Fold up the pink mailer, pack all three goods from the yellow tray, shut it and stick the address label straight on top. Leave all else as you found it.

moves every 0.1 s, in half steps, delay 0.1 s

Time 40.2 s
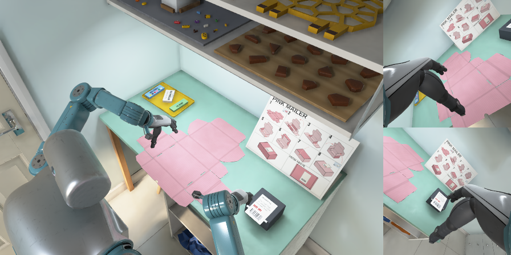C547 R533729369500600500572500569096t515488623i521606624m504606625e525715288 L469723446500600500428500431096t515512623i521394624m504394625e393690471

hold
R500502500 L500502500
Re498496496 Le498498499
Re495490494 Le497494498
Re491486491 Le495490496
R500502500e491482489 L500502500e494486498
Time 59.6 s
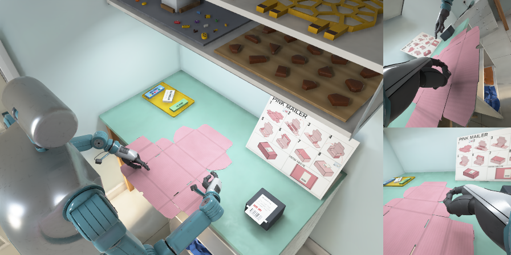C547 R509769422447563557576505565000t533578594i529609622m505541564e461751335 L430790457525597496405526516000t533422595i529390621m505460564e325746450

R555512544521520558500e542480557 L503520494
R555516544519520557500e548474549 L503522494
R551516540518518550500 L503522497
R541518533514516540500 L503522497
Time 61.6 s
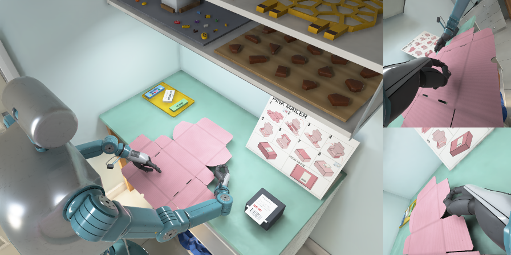C547 R518781450438509578574541554000t533578594i529610622m505541564e474741363 L446790454528596497404528506000t533422595i529390621m505460564e340753442

L513536499501496499500
L503538500
Ri501500500 L499534499i500501501
L497524500i500503502
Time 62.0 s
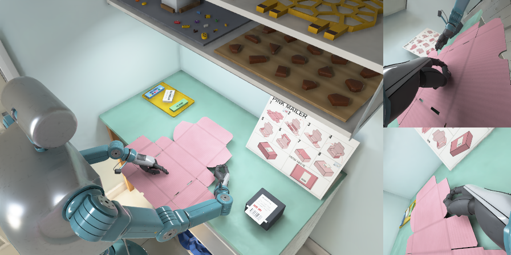C547 R518781450438509578574541553000t533578594i528611621m505541564e474741363 L451795453531595499405531502000t533422595i529386619m505460564e344754439

Li500504502
Ri501498500 Li499506503
R499500501499498499500 Lt499501501i499507503
R487498507489488486500 Li499508503
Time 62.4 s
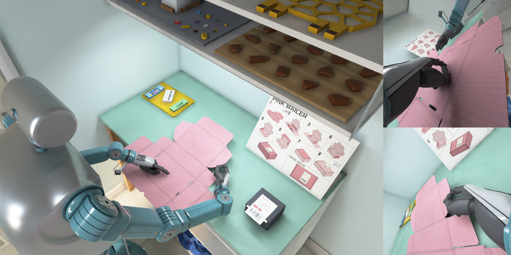C547 R518781450438509578574541553000t533578594i529611621m505541564e474741363 L451796453533594499406533502000t533421594i530384619m505460564e343754439

R476494512478476471500i501497501 Li499509504
R467488512473466464500i501497501 Li499509504
R466482505475458463500 Lt500502502i499512505
R466476491479454462500i501497502 Li500511504
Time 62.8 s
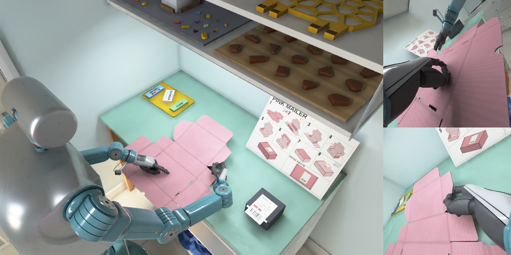C547 R514780451431530565572536559000t533578594i529611620m505541564e474741362 L451796454533594499406533502000t532421594i529384619m505460564e343754439

R466474477486450463500e524494479 Lt500501501i500512505
R468474464493448462500i501496502e524496471 Li501513505
R471476459498446460500i502493503 Lt500499499i501514505
R478482460503446463500i502492503 Li501515505
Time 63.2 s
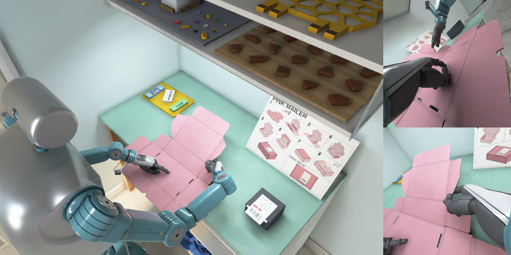C547 R508776445426557536558525578000t533578594i528615619m505541564e479740358 L451796454534594499406534502000t532423595i528384619m505460564e343754439

R485488464509444466500i502491504 Li500516505
R493494470513440473500i502490504 Li500516505
R497498475514438478500i502490503
R496504476514440475500 Li500516505
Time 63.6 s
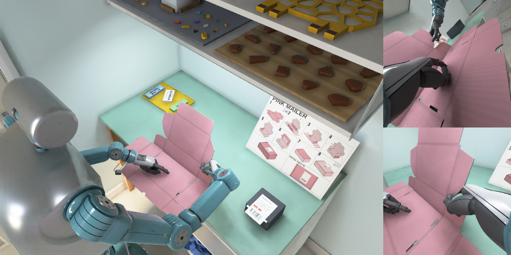C547 R505773437434574512528510595000t533578594i528612621m505541564e483737356 L451796454534594499406534501000t532422594i529387620m505460564e344754439

R490510476513442470500
R485512473513448465500t499501499i501492503
R482512473515454458500 Li500517506
R479514473516458453500
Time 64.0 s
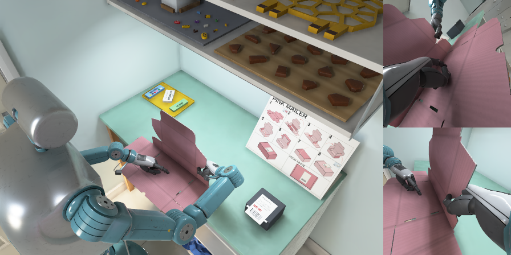C547 R505774431451587497489497599000t533577595i529611621m505541564e486734357 L451796454534594499406534501000t532422594i529387620m505460564e344754439

R478516474517462452500t499502498i501491503 Li500518506
R478520477513468453500 Li500518506
R476522479510474459500
R475526477503488472500t499504496
